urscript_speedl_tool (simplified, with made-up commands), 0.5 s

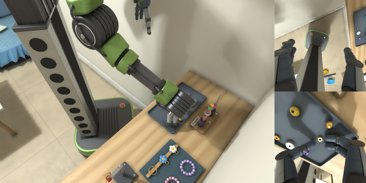R 130 664 407, 1 100 7, -7 8 -99, 21, tips 0 -20 129, 12 19 131, -12 18 131. L 20 414 765, 2 100 -1, 30 -2 -95, 126, tips 0 75 145, 12 -74 147, -12 -74 147. Base. Camera 669, -2 77 64, 100 3 0

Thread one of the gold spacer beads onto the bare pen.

right: speedl(in_tool([0.000, 0.000, 0.000, 0.00, 0.00, 0.00]), a=5)
right: rq_move(239)
right: set_thumb([0.000, 0.014, 0.000])
right: set_index([0.000, -0.018, 0.000])
right: set_middle([0.000, -0.012, 0.000])
left: speedl(in_tool([0.000, 0.000, 0.000, 0.00, 0.00, 0.00]), a=5)
left: rq_move(0)
left: set_thumb([0.000, 0.000, 0.000])
left: set_index([0.000, 0.000, 0.000])
left: set_middle([0.000, 0.000, 0.000])
set_base([0.000, 0.000, 0.000])
